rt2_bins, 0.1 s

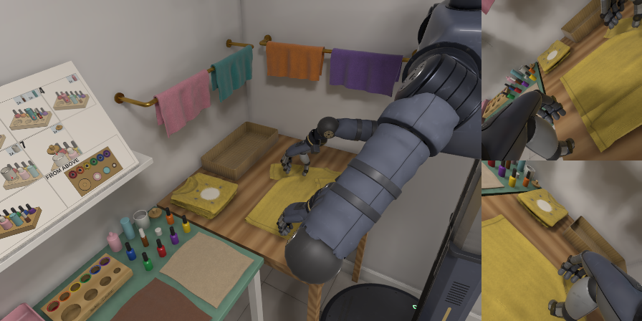R 442 -129 87, 0 0 -100, 100 8 0, 46, tips 15 16 124, 21 77 125, 4 77 125, -13 78 122, -27 80 109. L 330 144 87, 0 0 -100, -99 12 0, 42, tips 15 -18 124, 21 -75 125, 4 -76 125, -13 -76 122, -28 -78 109. Base. Camera 95 819 858, 43 -70 -58, -88 -47 -8

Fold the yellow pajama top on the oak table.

0 130 126 128 128 128 128 132 128 128 128 128 128 128 128 128 128 128 128 128 128 128 128 132 127 128 128 128 128 141 128 128 128 128 128 128 128 128 128 128 128 128 128 128 128 128 128 128
